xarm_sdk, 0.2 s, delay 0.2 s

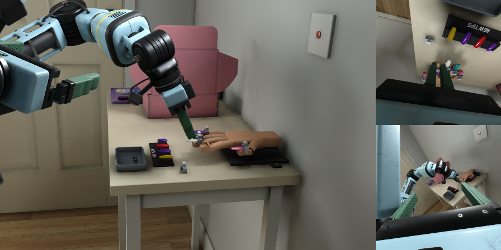R 388 -96 297, 37 93 -7, 88 -37 -29, 110. L 619 228 85, 41 4 -91, -8 100 0, 11. Camera 506 -648 399, 12 94 -32, 99 -11 4
right.set_servo_cartesian([387.6, -95.7, 297.0, -104.0, -72.8, -8.3])
right.set_gripper_position(850)
left.set_servo_cartesian([618.6, 227.7, 84.9, 179.9, 24.5, -175.3])
left.set_gripper_position(81)

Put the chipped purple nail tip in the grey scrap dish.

right.set_servo_cartesian([387.1, -95.5, 297.2, -104.0, -72.9, -8.3])
left.set_servo_cartesian([536.9, 239.1, 75.6, 180.1, 20.8, -176.0])
left.set_gripper_position(0)
